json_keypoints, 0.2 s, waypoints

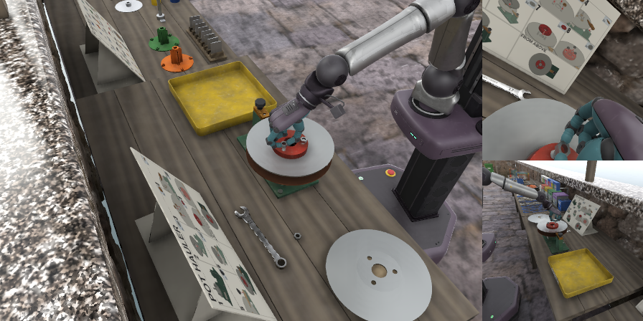R 632 159 928, 0 0 -100, 100 8 0, 5, tips 17 32 106, 18 60 108, 7 45 62, -10 43 56, -22 42 51. Base. Camera 917 863 1674, -16 -66 -73, -97 22 1
{"arm": {"points": [632.5, 159.5, 1048.0, 619.6, 158.3, 928.0, 644.6, 160.4, 927.9], "thumb": [17.3, 32.2, 106.4], "index": [18.0, 60.0, 108.3], "middle": [6.5, 44.6, 62.4], "ring": [-9.9, 42.8, 56.1], "little": [-22.0, 42.1, 50.6]}, "base": [0.0, 0.0, 0.000]}

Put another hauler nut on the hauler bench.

{"arm": {"points": [620.4, 190.3, 1070.3, 610.0, 188.7, 950.3, 629.8, 191.4, 950.3], "thumb": [17.1, 36.7, 103.6], "index": [19.5, 52.9, 104.3], "middle": [6.5, 44.7, 62.3], "ring": [-10.1, 42.7, 55.9], "little": [-21.6, 41.7, 50.8]}, "base": [0.1, 0.0, 0.000]}
